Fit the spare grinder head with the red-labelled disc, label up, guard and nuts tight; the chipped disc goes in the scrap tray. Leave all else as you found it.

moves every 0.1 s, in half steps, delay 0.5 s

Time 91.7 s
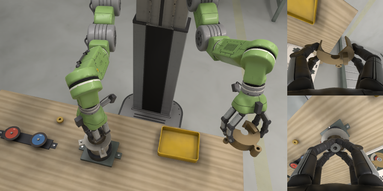C551 R469682351500600500589500455000t519494647i518508648m482508647r482492647e470640425 L586668346507593463598501520080t519549647i518453647m482453647r482549647e570646436

R499498504500382500500 Li505551486m505551486r505447485
R499498504500382500500 Li505551486m505551486r505447485
R498498503500382500500 Li505551486m505551486r505447485
R499498502500384500500 Li505551486m505551486r505447485
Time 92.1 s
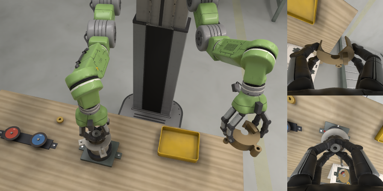C551 R469682351500600501595500530000t519494647i518508647m482507647r482492647e470636426 L586668346507593463598501520080t519549647i518453647m482453647r482549647e570646436

R498498503500384500500 Li505551486m505551486r505447485
R499498504498382499500 Li505551486m505551486r505447485
R499498502498382499500 Li505551486m505551486r505447485
R499498502500382500500 Li505551486m505551486r505447485
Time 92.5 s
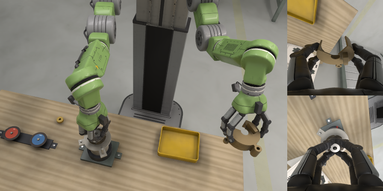C551 R469682351500600501526499596000t519494647i518508647m482507647r482492647e470632427 L586668346507593463598501520080t519549647i518453647m482453647r482549647e570646436

R500498503500384500500 Li505551486m505551486r505447485
R500498503500384500500e500496500 Li505551486m505551486r505447485
R499498504500382500500 Li505551486m505551486r505447485
R499498504500382500500 Li505551486m505551486r505446485
